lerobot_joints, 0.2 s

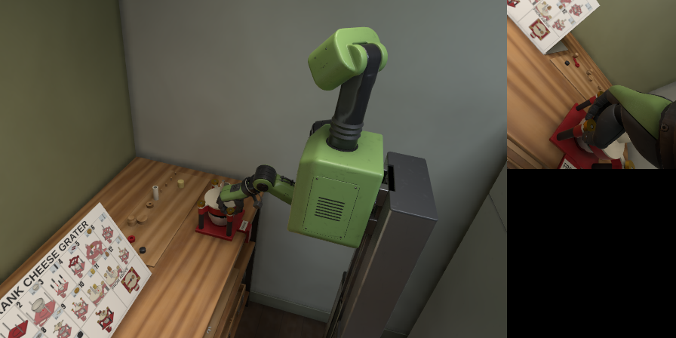R joints -19 16 139 -81 1, 360 -232 998, 5 -24 -97, 100 9 3, 20, tips 15 28 124, 24 63 125, 6 65 125, -10 40 60. Torso joints 853. Base. Camera 75 717 1849, 18 -81 -56, -96 -28 9
{"j1.pos": -19.3, "j2.pos": 15.8, "j3.pos": 139.4, "j4.pos": -80.8, "j5.pos": 0.8, "grip.pos": 21, "thumb_x.pos": 15.1, "thumb_y.pos": 28.5, "thumb_z.pos": 124.1, "index_x.pos": 23.6, "index_y.pos": 62.6, "index_z.pos": 125.1, "middle_x.pos": 5.7, "middle_y.pos": 64.8, "middle_z.pos": 125.1, "ring_x.pos": -9.8, "ring_y.pos": 40.4, "ring_z.pos": 59.8, "t1.pos": 852.8, "forward.pos": 0.0, "left.pos": 0.0, "turn_left.pos": 0.0}

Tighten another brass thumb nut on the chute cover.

{"j1.pos": -18.3, "j2.pos": 16.4, "j3.pos": 139.3, "j4.pos": -83.2, "j5.pos": 8.7, "grip.pos": 6, "thumb_x.pos": 17.2, "thumb_y.pos": 48.9, "thumb_z.pos": 118.0, "index_x.pos": 22.0, "index_y.pos": 52.9, "index_z.pos": 122.1, "middle_x.pos": 5.4, "middle_y.pos": 54.0, "middle_z.pos": 121.0, "ring_x.pos": -9.8, "ring_y.pos": 40.4, "ring_z.pos": 58.3, "t1.pos": 852.8, "forward.pos": 0.0, "left.pos": 0.0, "turn_left.pos": 0.0}
